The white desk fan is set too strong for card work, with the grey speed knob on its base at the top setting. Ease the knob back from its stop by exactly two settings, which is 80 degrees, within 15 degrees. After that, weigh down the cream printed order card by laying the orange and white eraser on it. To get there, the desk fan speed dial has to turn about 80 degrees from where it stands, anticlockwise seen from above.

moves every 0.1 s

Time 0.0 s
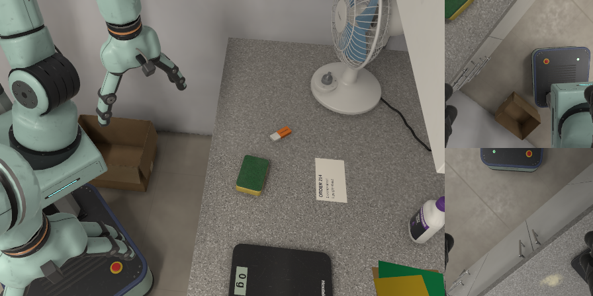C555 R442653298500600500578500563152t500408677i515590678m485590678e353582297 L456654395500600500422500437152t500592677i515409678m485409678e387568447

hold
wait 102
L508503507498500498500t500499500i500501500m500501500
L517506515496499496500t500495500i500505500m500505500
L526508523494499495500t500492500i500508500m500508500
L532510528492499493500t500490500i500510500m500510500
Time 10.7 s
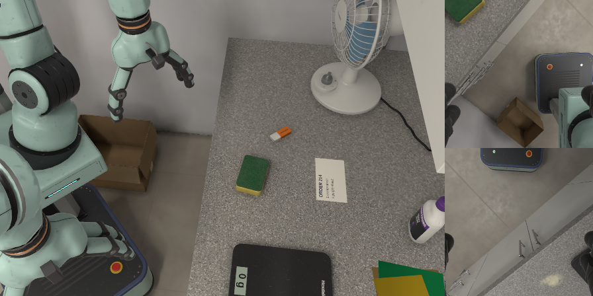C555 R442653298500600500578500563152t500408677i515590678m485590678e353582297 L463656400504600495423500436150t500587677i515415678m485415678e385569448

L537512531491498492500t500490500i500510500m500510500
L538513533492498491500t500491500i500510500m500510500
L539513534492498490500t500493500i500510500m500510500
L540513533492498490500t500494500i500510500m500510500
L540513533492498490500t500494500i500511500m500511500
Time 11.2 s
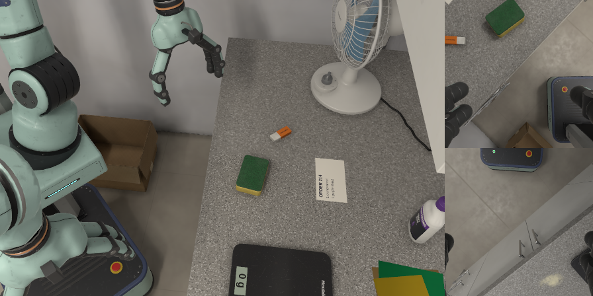C555 R442653298500600500578500563152t500408677i515590678m485590678e353582297 L483663417519596480425501434120t500573677i515431678m485431678e387570452

L540513533492498489500t500493500i500511500m500511500
L539513534493498489500t500493500i500511500m500511500
L539513534493498489500t500492500i500511500m500511500e516508518
L537513531494497489500t500492500i500511500m500511500e518509517
L536512529494497489500t500492500i500512500m500512500e518509517
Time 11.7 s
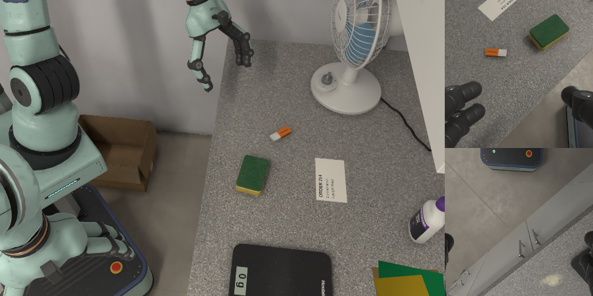C555 R442653298500600500578500563152t500408677i515590678m485590678e353582297 L503670434536588469428505431093t500562677i515447678m485447678e397573460

L533511528495498490500t500491500i500512500m500512500
L532510527495498490500t500491500i500512500m500512500
L532510526495498490500t500491500i500511500m500511500
L534511527495497489500t500491500i500505500m500505500e516520526
L536512529495497489500t500490500i500506500m500506500e518521525
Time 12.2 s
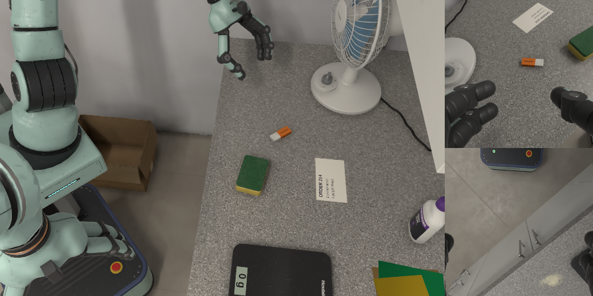C555 R442653298500600500578500563152t500408677i515590678m485590678e353582297 L521676448551577462431510428063t500549677i515463678m485463678e406581472

L536512530496497489500t500489500e516527530
L535511529496497489500t500489500e512535537
L536512530495497488500t500496499i500504499m500504499e510542540
L538513531495497488500t500498500i500501500m500501500e511548540
L541515529496497487500t500497500
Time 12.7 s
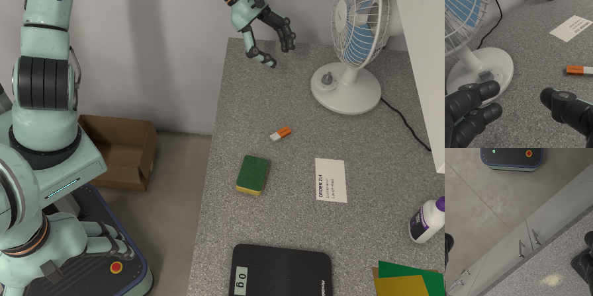C555 R442653298500600500578500563152t500408677i515590678m485590678e353582297 L540682464566562459437517424047t500538677i515468678m485468678e413600490

L542517526496496487500t500492498i500504499m500504499
L539520514496496488500t500498500i500499500m500499500
L535522499497496489500t500499500i500499500m500499500
L527519490498497490500t500502501
L519513490498498493500
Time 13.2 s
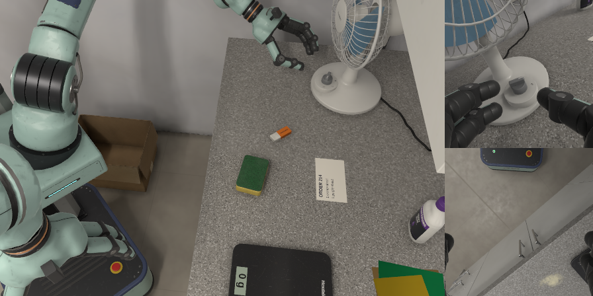C555 R442653298500600500578500563152t500408677i515590678m485590678e353582297 L559692470579546459445524420043t500534677i515468678m485468678e421628504

L510506494499498496500
L504502497
hold
hold
hold
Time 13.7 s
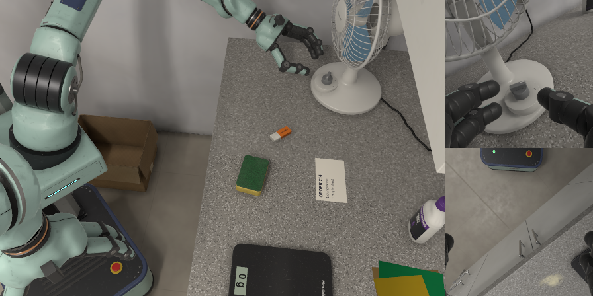C555 R442653298500600500578500563152t500408677i515590678m485590678e353582297 L561694469581542460447525419044t500534677i515468678m485468678e422632505

hold
hold
hold
hold
hold
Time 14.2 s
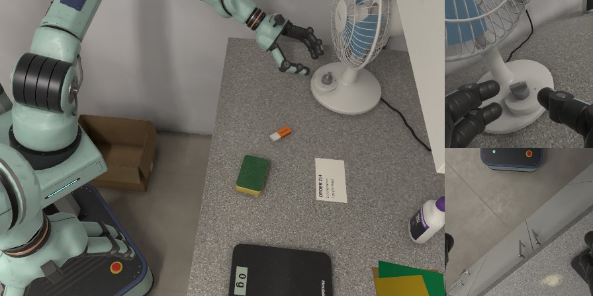C555 R442653298500600500578500563152t500408677i515590678m485590678e353582297 L561694469581542460447525419044t500534677i515468678m485468678e422632505

hold
hold
hold
hold
hold
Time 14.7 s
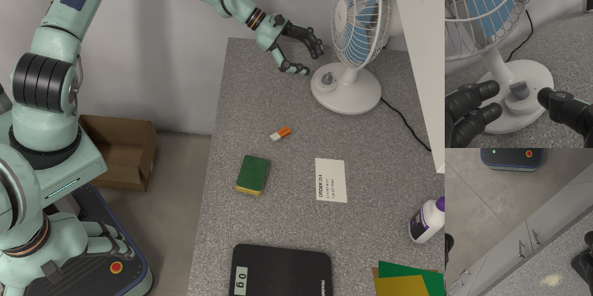C555 R442653298500600500578500563152t500408677i515590678m485590678e353582297 L561694469581542460447525419044t500534677i515468678m485468678e422632505

hold
hold
L508504496
L516509492t500498500i500502500m500502500
L523514488500499500500t500499500i500501500m500501500
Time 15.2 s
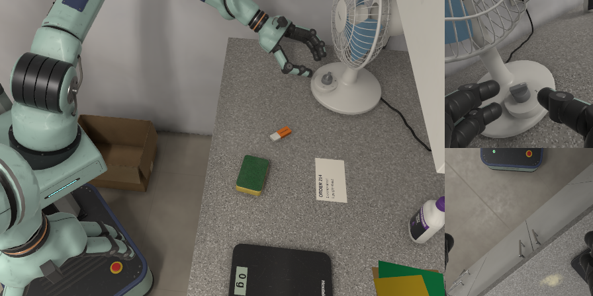C555 R442653298500600500578500563152t500408677i515590678m485590678e353582297 L564695467581542460447525419043t500534677i515468678m485468678e426634505

L525514487t500494498i500504499m500504499
L522512488t500498500i500501500m500501500
L517509492t500496500i500504500m500504500
L509505496t500495501i500506501m500506501
L504501498t500491500i500510500m500510500
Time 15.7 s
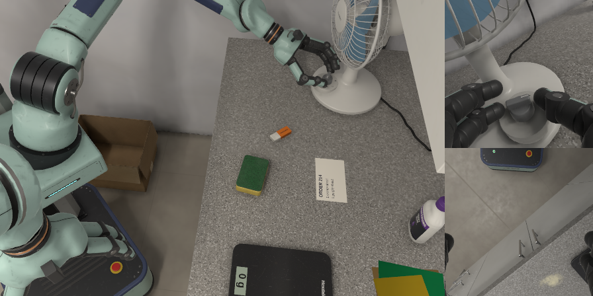C555 R442653298500600500578500563152t500408677i515590678m485590678e353582297 L575701462582542461448525418033t500528676i515472678m485472678e436639502

Lt500498500i500501500m500501500
Lt500492498i500506498m500506498
Lt500486495i500509497m500511496
Lt500481492i500514495m500515495
Lt500483493m500515495
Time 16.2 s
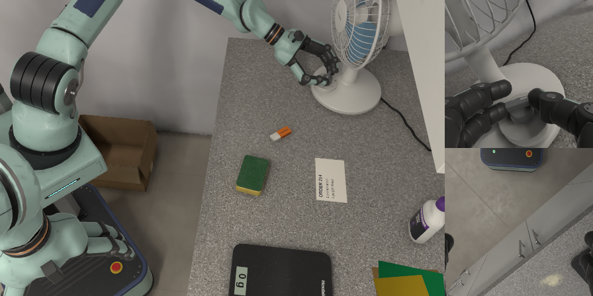C555 R442653298500600500578500563152t500408677i515590678m485590678e353582297 L575701462582542461448525418019t500521676i515485675m485476678e436639502

L500500501500498500500t500483494i500507498m500517495
L500499500500495500500
L500499500500490500500t500484494
L500499499500485500500m500518494
L500499499500482500500
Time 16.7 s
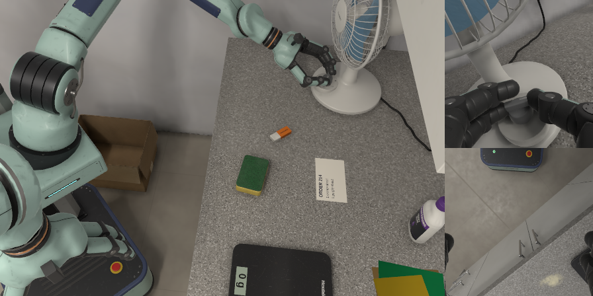C555 R442653298500600500578500563152t500408677i515590678m485590678e353582297 L575701461586543472459525412014t500521676i515492673m485476678e436636501

L500499499500481500500
L500499499500481500500t500483494i500501500m500519494
L500500499500481500500
L500500499500481500500
L500500499500481500500
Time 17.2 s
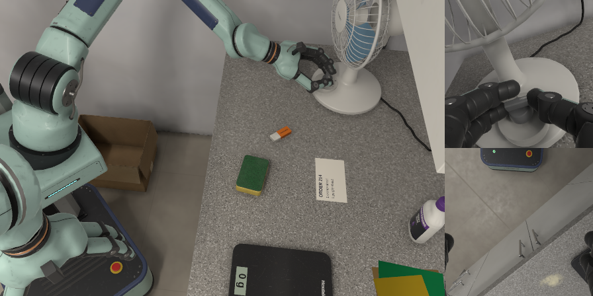C555 R442653298500600500578500563152t500408677i515590678m485590678e353582297 L575701461591542502490524404014t500520676i515492673m485476678e442630496

L500499499501481500500
L500499499501481500500
L500500499500481500500
L500500499500480500500
L501500499500480500500
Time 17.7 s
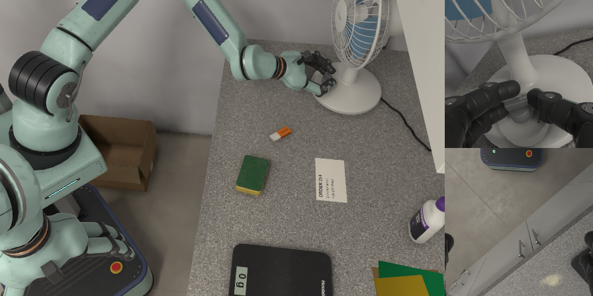C555 R442653298500600500578500563152t500408677i515590678m485590678e353582297 L575701461585542531523524406014t500521676i515493673m485476678e455630488

L501500499500481500500
L500499499500481500500
L500500499501481500500
L500500499501481501500
L500500499500481501500
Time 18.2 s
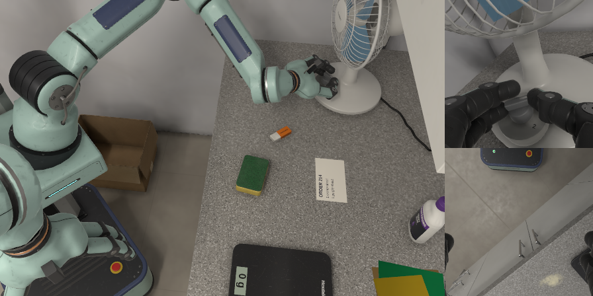C555 R442653298500600500578500563152t500408677i515590678m485590678e353582297 L576701460570542558552525419014t500521677i515493673m485476678e469634477

L500500500500482500500
L500500500500485500500
L499500500500490500500
hold
hold
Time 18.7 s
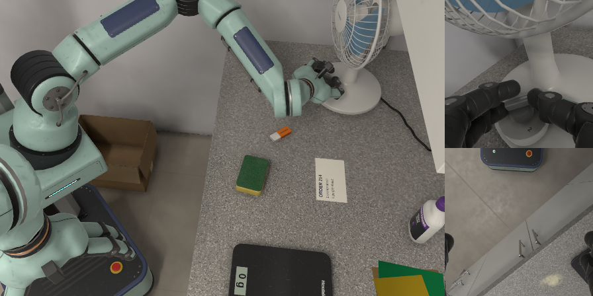C555 R442653298500600500578500563152t500408677i515590678m485590678e353582297 L576701460556542571569525432014t500521677i515493673m485477678e478638468

hold
Lt500484493i500499500m500517494
Lt500490496m500511497
L499500500t500498499i500500501m500502499
L500500500500500501500t500501500i500499500m500499500
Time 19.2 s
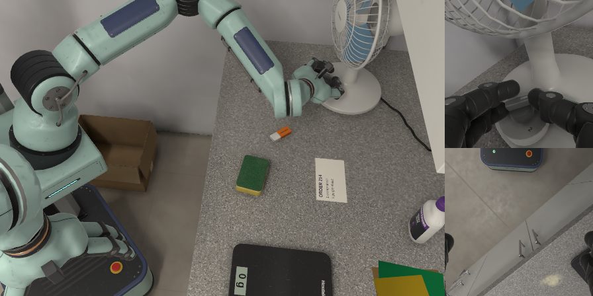C555 R442653298500600500578500563152t500408677i515590678m485590678e353582297 L576701461556542572569525432016t500522677i515492673m485477678e478638468

hold
Lm500499500
Lt500500499i500498500m500499500
Lt500503500i500496501m500496500
Lt500507500i500486503m500493500
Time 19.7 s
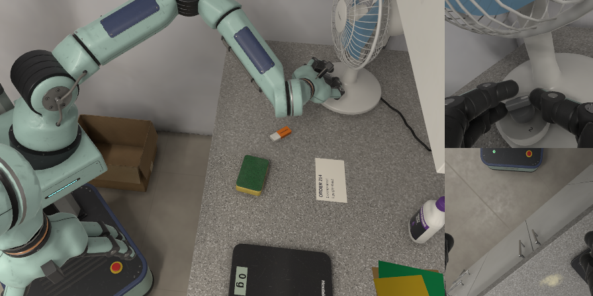C555 R442653298500600500578500563152t500408677i515590678m485590678e353582297 L576701461555543572569526432020t500525677i515490673m485474679e478638468

Lt500510500i500483504m500493500
Lt500506499i500484503m500496499
Lt500502500i500490502m500500499
Lm500501500
Li500497501
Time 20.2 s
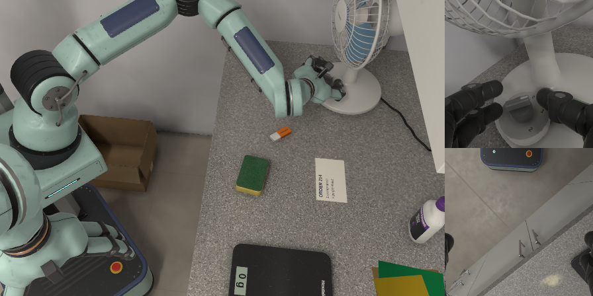C555 R442653298500600500578500563152t500408677i515590678m485590678e353582297 L576701461555543572568526432040t500533677i515471678m485469678e478638468

hold
hold
hold
hold
hold
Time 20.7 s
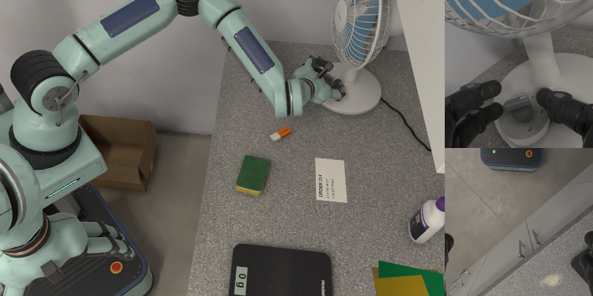C555 R442653298500600500578500563152t500408677i515590678m485590678e353582297 L576701461555543571568526432040t500532677i515470678m485469678e478638467

hold
hold
hold
L495496494t500501500i500499500m500499500
L489492486t500502500i500498500m500498500
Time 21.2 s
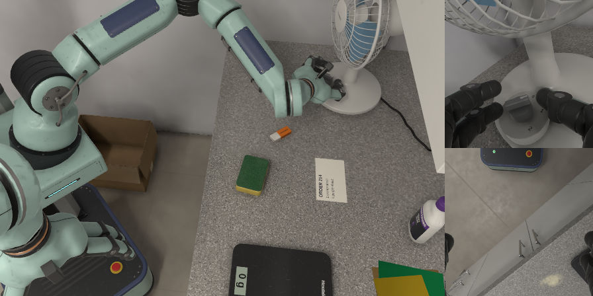C555 R442653298500600500578500563152t500408677i515590678m485590678e353582297 L575701460555543571568526432041t500532677i515470678m485469678e478637467

L482486477499501500500
L477484472497501501500
L476486473492501504500i500499500
L478491476487501507500e488481506
L480494480484502510500e486485511
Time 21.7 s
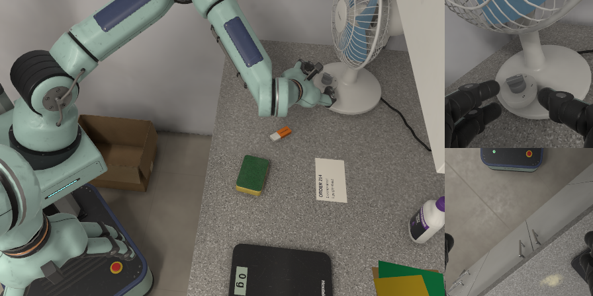C555 R442653298500600500578500563152t500408677i515590678m485590678e353582297 L565695447555552565566521427044t500534677i515468678m485467678e475627466

L480495481483502511500e485488513
L481495480483502511500
L481496480484502511500
L481495481484502512500
L481495481485502513500
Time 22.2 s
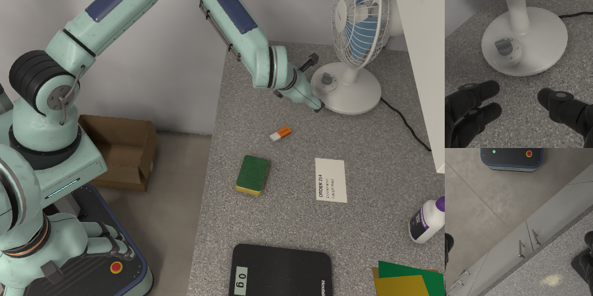C555 R442653298500600500578500563152t500408677i515590678m485590678e353582297 L555693436545578544560510420044t500534677i515468678m485467678e467621472

L481495480485502513500e494500507
L482496480485501513500
L482497481485501514500
L482496480486501515500
L482496480487501515500
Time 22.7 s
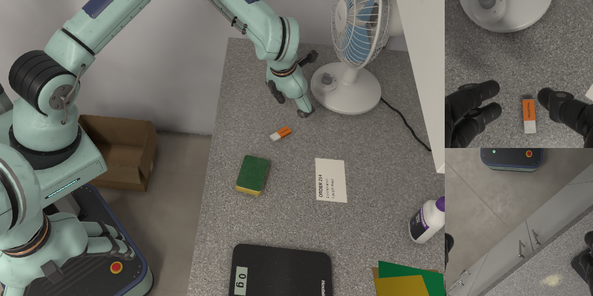C555 R442653298500600500578500563152t500408677i515590678m485590678e353582297 L544691424526594520556503417044t500534677i515468678m485467678e465621474

L484499482488501515500e505506498
L489506487489501515500
L495513494490501513500
L499514498493501510500
L500512500495500507500
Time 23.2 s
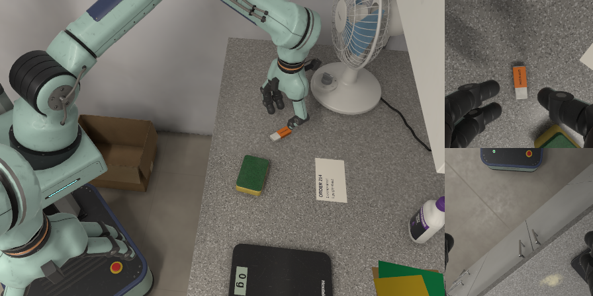C555 R442653298500600500578500563152t500408677i515590678m485590678e353582297 L539695418504600502554500416044t500534677i515468678m485467678e468626474

L500506500497500504500
hold
hold
hold
hold
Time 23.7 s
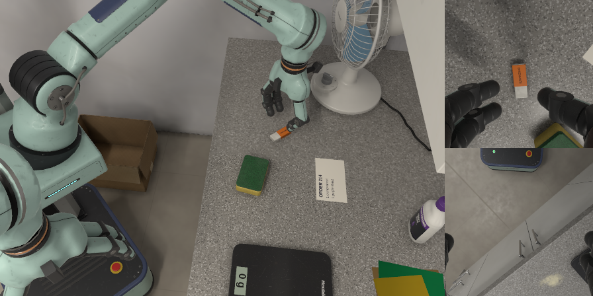C555 R442653298500600500578500563152t500408677i515590678m485590678e353582297 L539697418500600500554500416044t500534677i515468678m485467678e469628474

hold
hold
hold
hold
hold
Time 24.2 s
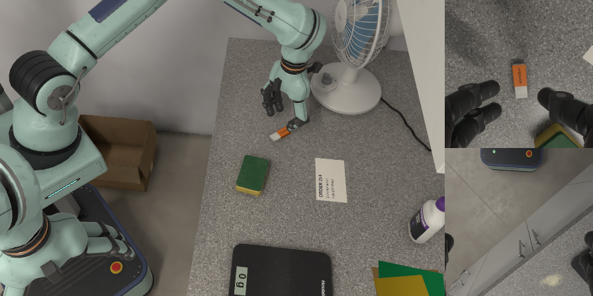C555 R442653298500600500578500563152t500408677i515590678m485590678e353582297 L539697418500600500554500416044t500534677i515468678m485467678e469628474

hold
hold
hold
hold
hold
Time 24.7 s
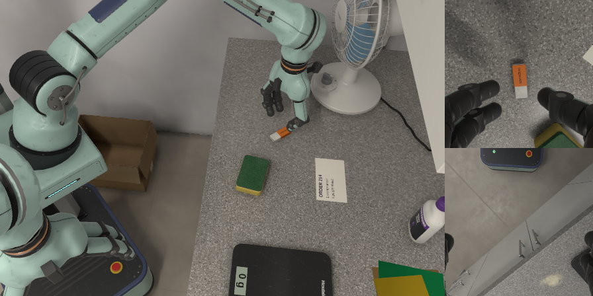C555 R442653298500600500578500563152t500408677i515590678m485590678e353582297 L539697418500600500554500416044t500534677i515468678m485467678e469628474

hold
hold
hold
hold
hold
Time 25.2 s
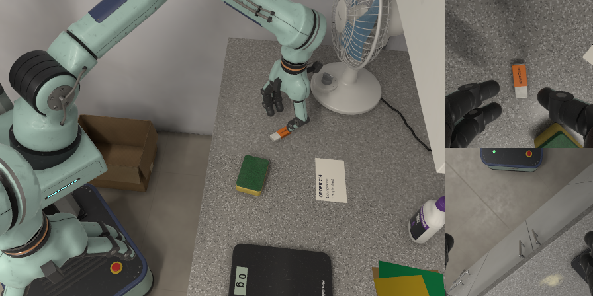C555 R442653298500600500578500563152t500408677i515590678m485590678e353582297 L539697418500600500554500416044t500534677i515468678m485467678e469628474

hold
hold
hold
hold
hold
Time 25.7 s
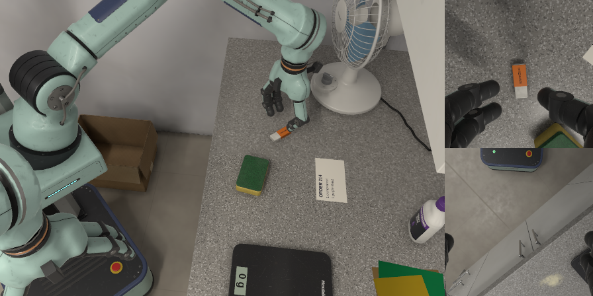C555 R442653298500600500578500563152t500408677i515590678m485590678e353582297 L539697418500600500554500416044t500534677i515468678m485467678e469628474

L501509499500499500500t500498500i500502500m500502500
L502519499t500496499i500503499m500503499
L502528499500499500500t500498500i500502500m500502500e506520503
L501530499500499500500t500496500i500504500m500504500e506523504
L500526499t500497500i500502500m500503500
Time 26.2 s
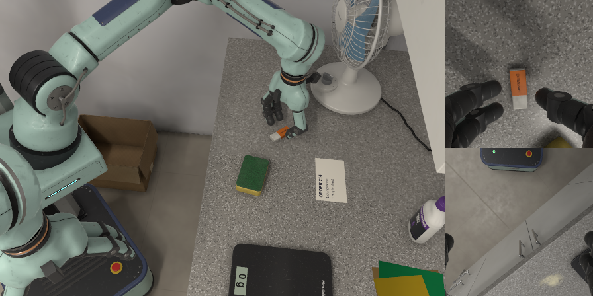C555 R442653298500600500578500563152t500408677i515590678m485590678e353582297 L540707418500600500555500417039t500531677i515470678m485470678e472635475

L500519499t500499500i500501500m500501500
L500510499t500497500i500503500m500503500
L500504500t500494500i500506500m500506500
Lt500491500i500510500m500510500
Lt500496500i500503500m500503500
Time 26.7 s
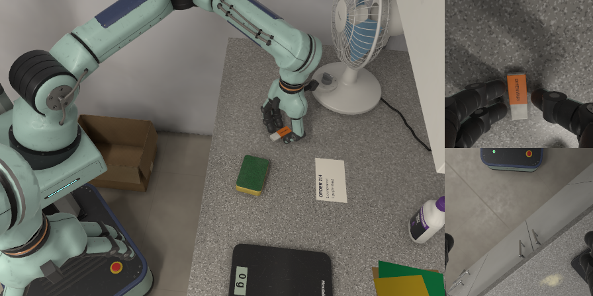C555 R442653298500600500578500563152t500408677i515590678m485590678e353582297 L540712418500600500555500417026t500525677i515477678m485476678e472638475

Lt500495499i500503499m500503499
Lt500492497i500506498m500506498
Lt500490497i500508498m500508498
hold
hold
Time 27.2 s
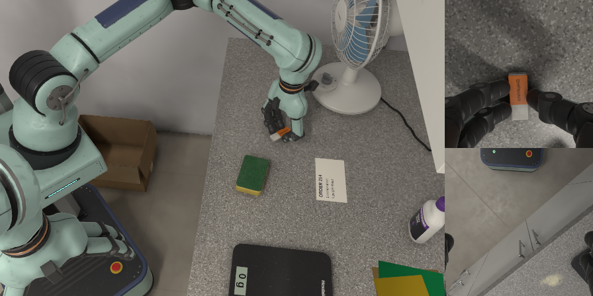C555 R442653298500600500578500563152t500408677i515590678m485590678e353582297 L540712418500600500555500417018t500520676i515481677m485480677e472638475

hold
Lt500491497m500506498
hold
L499493500
L500482500
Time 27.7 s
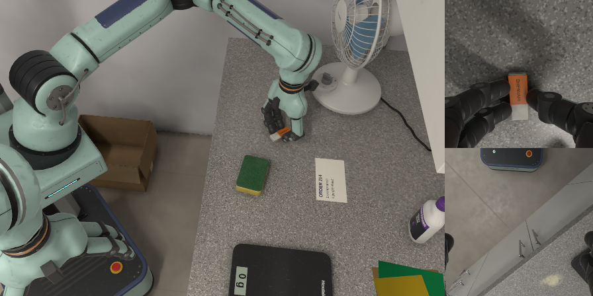C555 R442653298500600500578500563152t500408677i515590678m485590678e353582297 L540711418500600500555500417017t500520676i515480678m485480677e472638475

L502469497
L506462492
L516471479e513486475
L527485466e525501464
L533496458e531510456
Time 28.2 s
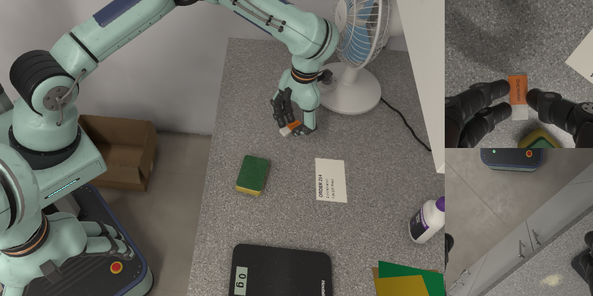C555 R442653298500600500578500563152t500408677i515590678m485590678e353582297 L546698410500600500555500417017t500520676i515480678m485480677e477631465

L534499457
L534500457
L534500457
L530505461
L525510467
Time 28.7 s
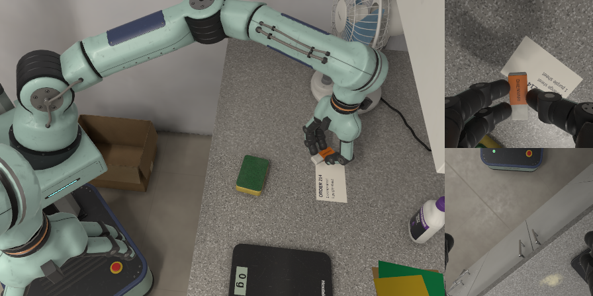C555 R442653298500600500578500563152t500408677i515590678m485590678e353582297 L564698388499600500555501417017t500520676i515480678m485480677e491637438

L517514479
L509516490
L503512498
hold
hold
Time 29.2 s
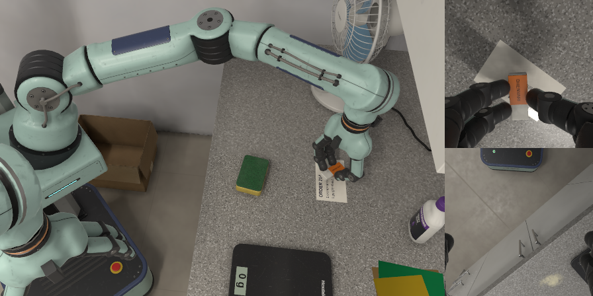C555 R442653298500600500578500563152t500408677i515590678m485590678e353582297 L569704383499600500555500417017t500520676i515480678m485480677e494642430

hold
hold
L502509500
L503517499
L502520499
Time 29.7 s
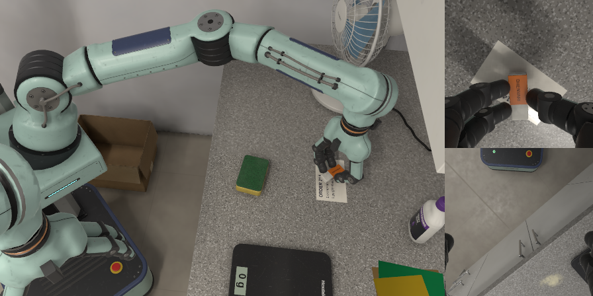C555 R442653298500600500578500563152t500408677i515590678m485590678e353582297 L569707383500600500555500417017t500520676i515480678m485480677e495644430

L501516500t500494498i500505498m500505498
L500510500t500498499i500502499m500502499
L500504500t500501500i500499500m500499500
hold
Li500499500m500499500
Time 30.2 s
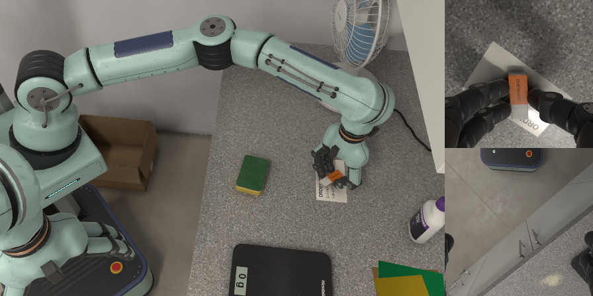C555 R442653298500600500578500563152t500408677i515590678m485590678e353582297 L570712382500600500555500417020t500522676i515479678m485479678e495647431

Lt500501500i500499500m500499500
Lt500503500i500497500m500497500
Lt500508500i500493500m500493500
Lm500494500
hold
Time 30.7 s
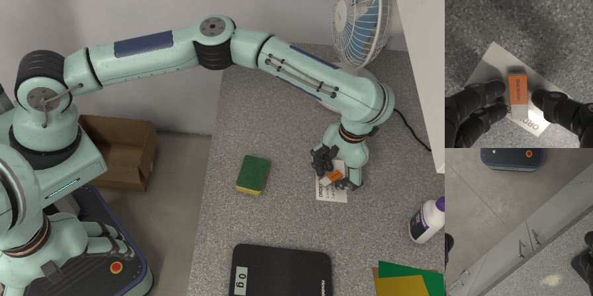C555 R442653298500600500578500563152t500408677i515590678m485590678e353582297 L570712382500600500555500417032t500528676i515474678m485473678e495647431

L500499500
L500492500t500504500i500496500m500496500
L499482500t500507500i500493500m500493500
L497471500t500510500i500490500m500490500
L494463500t500508500i500491500m500491500
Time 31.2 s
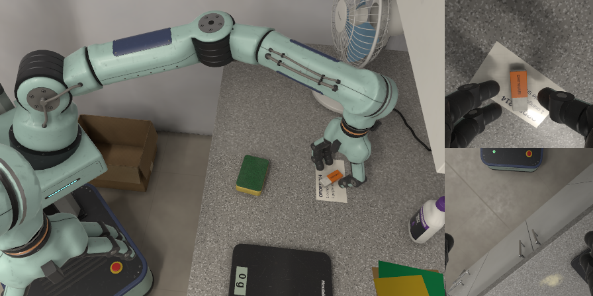C555 R442653298500600500578500563152t500408677i515590678m485590678e353582297 L569705383500600500555500417048t500536676i515466678m485466678e494643430

L485462501
L476465501
L475472502
L480479500
L488489500
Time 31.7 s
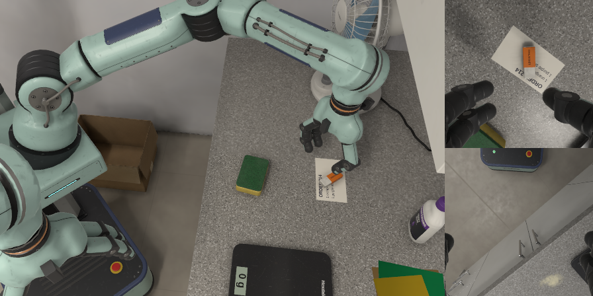C555 R442653298500600500578500563152t500408677i515590678m485590678e353582297 L559689383501600500555499417058t500541676i515460678m485460678e490631437

hold
hold
hold
hold
hold
